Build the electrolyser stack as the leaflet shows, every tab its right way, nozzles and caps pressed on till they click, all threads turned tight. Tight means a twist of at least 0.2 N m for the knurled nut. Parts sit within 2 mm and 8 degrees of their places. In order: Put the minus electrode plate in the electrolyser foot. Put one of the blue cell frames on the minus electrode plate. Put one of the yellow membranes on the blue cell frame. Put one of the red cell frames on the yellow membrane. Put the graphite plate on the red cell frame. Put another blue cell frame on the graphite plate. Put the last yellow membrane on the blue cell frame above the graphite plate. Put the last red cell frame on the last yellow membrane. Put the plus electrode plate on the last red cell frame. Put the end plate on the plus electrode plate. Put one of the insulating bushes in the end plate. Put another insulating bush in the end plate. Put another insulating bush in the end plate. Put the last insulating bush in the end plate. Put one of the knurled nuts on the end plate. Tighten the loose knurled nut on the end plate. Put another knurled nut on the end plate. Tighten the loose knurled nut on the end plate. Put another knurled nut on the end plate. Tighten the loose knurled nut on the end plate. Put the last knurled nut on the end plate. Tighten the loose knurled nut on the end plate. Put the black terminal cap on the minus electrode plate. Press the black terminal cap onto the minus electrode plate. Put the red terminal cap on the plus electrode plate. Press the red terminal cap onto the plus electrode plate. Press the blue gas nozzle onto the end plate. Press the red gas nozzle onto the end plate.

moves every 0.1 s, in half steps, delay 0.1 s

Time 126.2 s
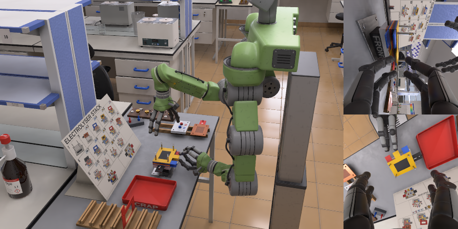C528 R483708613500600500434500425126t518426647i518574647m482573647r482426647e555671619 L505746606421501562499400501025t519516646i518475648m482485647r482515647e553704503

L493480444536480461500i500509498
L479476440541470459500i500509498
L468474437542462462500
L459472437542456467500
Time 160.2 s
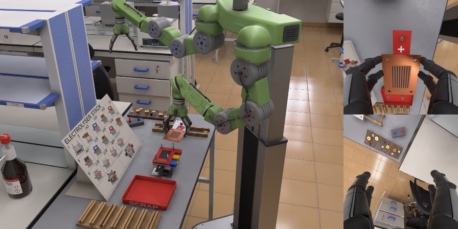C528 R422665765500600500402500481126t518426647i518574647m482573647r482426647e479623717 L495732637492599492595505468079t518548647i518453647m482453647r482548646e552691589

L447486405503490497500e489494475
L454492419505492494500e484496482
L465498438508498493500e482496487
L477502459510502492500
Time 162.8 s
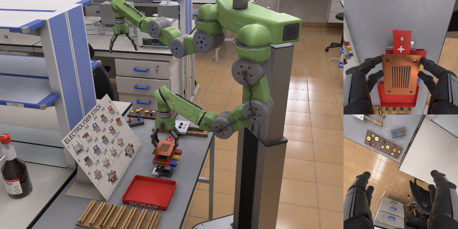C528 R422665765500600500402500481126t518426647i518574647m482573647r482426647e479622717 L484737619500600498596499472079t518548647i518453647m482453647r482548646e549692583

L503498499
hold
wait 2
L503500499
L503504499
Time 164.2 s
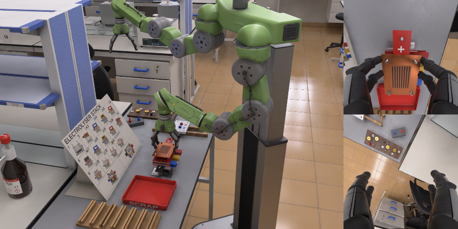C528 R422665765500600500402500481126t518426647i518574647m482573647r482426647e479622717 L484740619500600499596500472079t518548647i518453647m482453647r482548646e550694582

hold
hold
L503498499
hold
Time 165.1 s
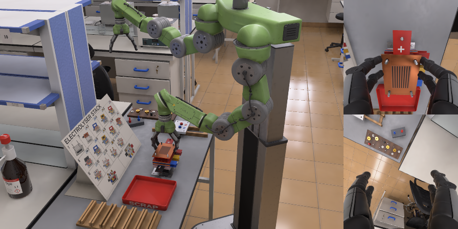C528 R422665765500600500402500481126t518426647i518574647m482573647r482426647e479622717 L484742619500600499596500472079t518548647i518453647m482453647r482548646e550694582

L501510498
L503506499505500498500
L503504497507500499500
hold
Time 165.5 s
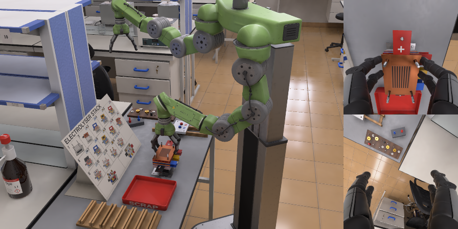C528 R422665765500600500402500481126t518426647i518574647m482573647r482426647e479622717 L484744619502600503596499472079t518548647i518453647m482453647r482548646e550695581

hold
hold
L503498499
R511496505 L503500499500500500500t500491500i500515499m500514499r500484499
R522492519502496501500 Lt500499500i500500501m500500501r500500501
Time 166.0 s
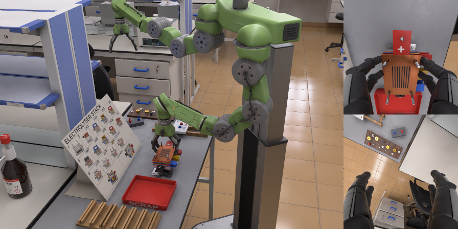C528 R422665765500600500402500481126t518426647i518574647m482573647r482426647e479622717 L484745619501600503596500472079t518548647i518453647m482453647r482548646e550695581

R540486538502494501500 Lt500501500i500499500m500499500r500501500
R561480559 Lt500502500i500499500m500499500r500501500
R577474576500496500500 Lt500502500i500499500m500499500r500502500
R587472584500498500500e536482550 Lt500503500i500497500m500498500r500502500e497502501
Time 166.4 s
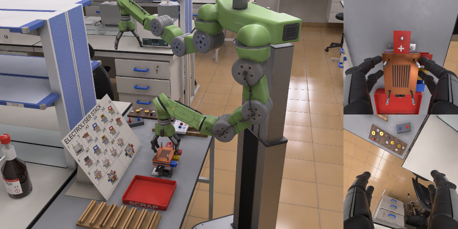C528 R432662776500600501402500478126t518426647i518574647m482573647r482426647e483621721 L484745619502600503596499472083t518550647i518451647m482451647r482550647e550695581

R590472581e538482551 Lt500505500i500494500m500495500r500505500e497504501
R588472572500504500500e539478544 Lt500504500r500504500e497504501
R572474553500506500500 L501492498t500502500
R552482535500506500500 L501482498
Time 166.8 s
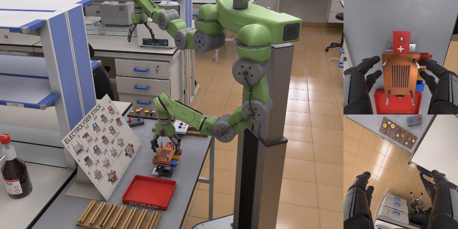C528 R451656794500600499402500479126t518426647i518574647m482573647r482426647e493615732 L484744619501600503596499472093t518555647i518446647m482446647r482555647e550696581

R532488517 L501464498
R515494505 L503442497
L505434504
L507446514495498502500
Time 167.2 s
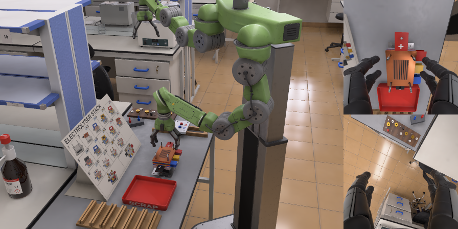C528 R454655797500600499402500481126t518426647i518574647m482573647r482426647e495613734 L484734619501600504596500472093t518555647i518445647m482446647r482555647e549691582

L510466535491498505500
L517486563489498506500
L523500588491502505500
L527512607495504502500
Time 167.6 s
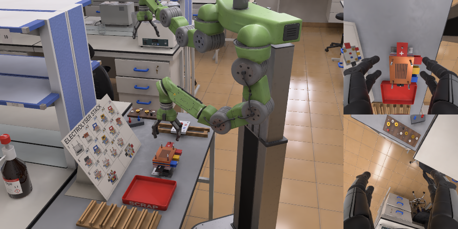C528 R454655797500600500402500481126t518426647i518574647m482573647r482426647e495614734 L486729629498600497596501473093t518555647i518445647m482446647r482555647e548688586

L530520617498506499500
R504498495 L530524622501506498500
L532526621503506497500e480492568
L532526621505504498500
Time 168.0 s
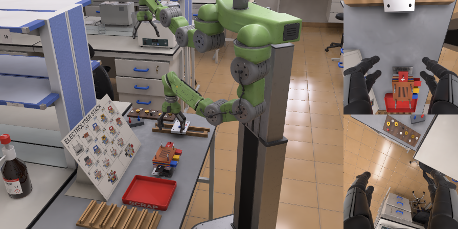C528 R454655797500600500402500481126t518426647i518574647m482573647r482426647e495614734 L492735657499600495595499469093t518555647i518445647m482446647r482555647e543685602

L532528621507502499500
L532530621509502500500
L534534613509498500500
L530536602506494501500
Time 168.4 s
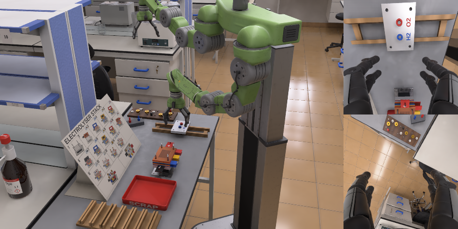C528 R454655797500600500402500481126t518426647i518574647m482573647r482426647e495614734 L498741680500600497595499468093t518555647i518445647m482446647r482555647e540682614

L523534579506492501500
L517526554506492501500
L510516527504492502500
L505506509504496502500
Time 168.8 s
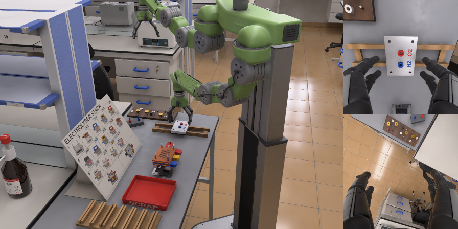C528 R454655797500600500402500481126t518426647i518574647m482573647r482426647e495614734 L502748696500600499596499474093t518555647i518445647m482446647r482555647e539675628

hold
hold
hold
hold
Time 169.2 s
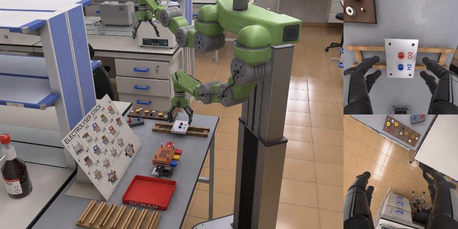C528 R454655797500600500402500481126t518426647i518574647m482573647r482426647e495614734 L502748696500600500597500474093t518555647i518445647m482446647r482555647e539675628

hold
R506500496
hold
hold
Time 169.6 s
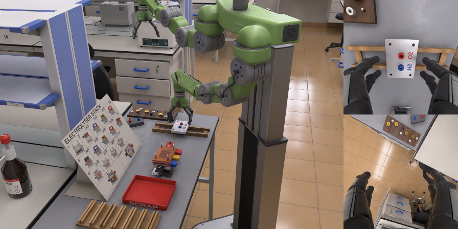C528 R454655797500600500402500481126t518426647i518574647m482573647r482426647e495614734 L502748696500600500597500474093t518555647i518445647m482446647r482555647e539676628

hold
L503514497
L503528497
L503534497
L503532499
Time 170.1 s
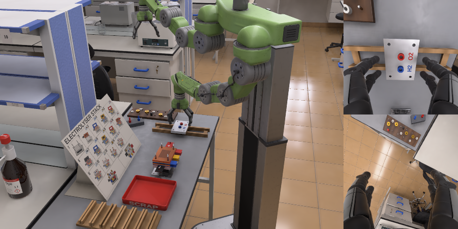C528 R454655797500600500402500481126t518426647i518574647m482573647r482426647e495614734 L502752696500600500597500474093t518555647i518445647m482446647r482555647e538676629

L503528497
L503520497
L503512497
hold
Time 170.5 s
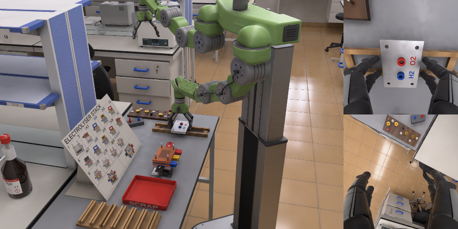C528 R454655797500600500402500481126t518426647i518574647m482573647r482426647e495614734 L502758696500600500597500474093t518555647i518445647m482446647r482555647e538676629

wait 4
L503496497
hold
hold
hold
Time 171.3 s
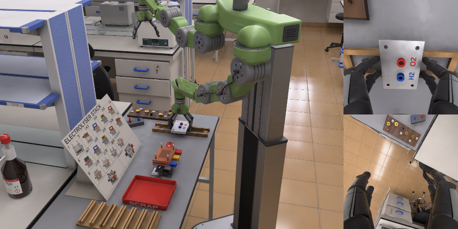C528 R454655797500600500402500481126t518426647i518574647m482573647r482426647e495614734 L502758696500600500597500474093t518555647i518445647m482446647r482555647e538676629

Lt500493500i500505500m500505500r500495500
Li500511500m500510500r500489500
Li500510500m500504500
Lt500503500i500504500m500500499r500496500
Lt500497500i500507500m500508500r500493500
Lt500486499i500522498m500524498r500478498
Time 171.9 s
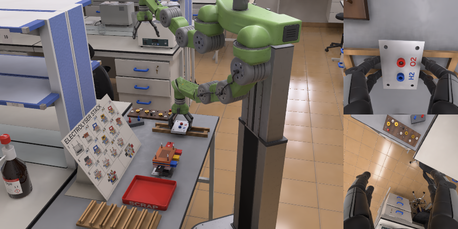C528 R454655797500600500402500481126t518426647i518574647m482573647r482426647e495614734 L502758696500600500597500474084t518551647i518451647m482450646r482549647e538676629

Lt500475497i500537493m500538493r500463493
Lt500474497i500540492m500540492r500459492
Lt500475497i500539492r500460492
Lt500477497i500537493m500537493r500462493
Lt500478498i500534494m500534494r500465494
Lt500480498i500532495m500532495r500467495
Lt500482499i500530496m500530496r500469496
L504490495t500483499i500528497m500528497r500471497
L504476495t500484499i500527497r500472497
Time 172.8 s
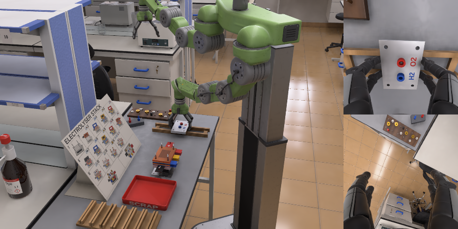C528 R454655797500600500402500481126t518426647i518574647m482573647r482426647e495614734 L502758696500600500597500474079t518548647i518453647m482453646r482548646e538676629

L502460496m500527497
L501448494499502502500t500483499i500528496m500528496r500470496
L498444477497506501500t500482499
L492448456497510503500e506518472
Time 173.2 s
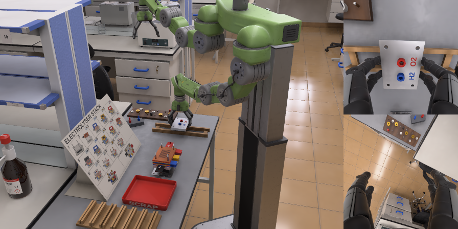C528 R454655797500600500402500481126t518426647i518574647m482573647r482426647e495614734 L502752695499600500596501474079t518548647i518453647m482453646r482548647e539677627

L484458431495508506500
L478460408492506507500
L474460393489504506500
L472464388489500506500
